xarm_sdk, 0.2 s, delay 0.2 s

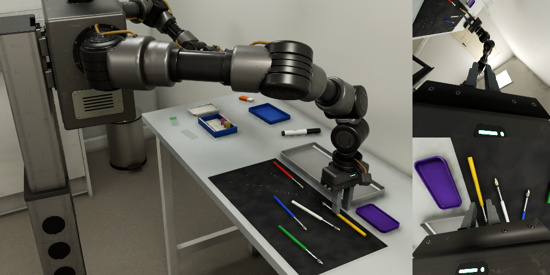R 588 -421 33, 0 0 -100, -99 -15 0, 22. L 516 86 230, 9 -100 0, 57 5 82, 16. Camera -36 -1265 751, 27 85 -45, 95 -32 -3
right.set_servo_cartesian([588.4, -420.9, 33.4, 179.8, 0.3, -81.5])
right.set_gripper_position(174)
left.set_servo_cartesian([516.0, 86.0, 229.6, 90.0, 35.0, 5.4])
left.set_gripper_position(124)

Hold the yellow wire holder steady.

right.set_servo_cartesian([587.8, -420.7, 13.7, 180.1, 0.2, -81.5])
left.set_servo_cartesian([515.3, 86.4, 229.9, 90.0, 35.0, 5.4])
